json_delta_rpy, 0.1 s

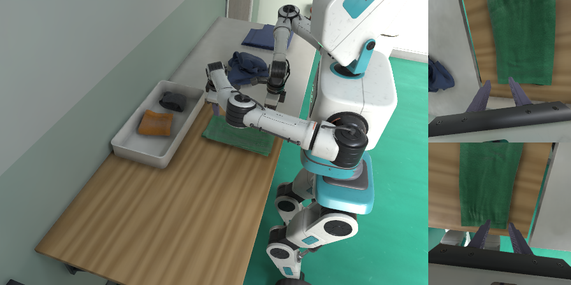R 271 -161 861, -2 -3 -100, -7 -100 3, 52. L 498 -178 868, 1 -35 -94, 6 94 -35, 51. Base. Camera 242 941 1788, 17 -69 -70, -96 -26 3

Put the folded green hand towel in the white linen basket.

{"right": {"position": {"x": 3.4, "y": 22.2, "z": 0.4}, "rotation": {"roll": -1.4, "pitch": -0.2, "yaw": -0.1}, "grip": 0.47}, "left": {"position": {"x": -0.5, "y": 23.3, "z": -0.9}, "rotation": {"roll": 3.3, "pitch": 0.1, "yaw": 0.0}, "grip": 0.47}}
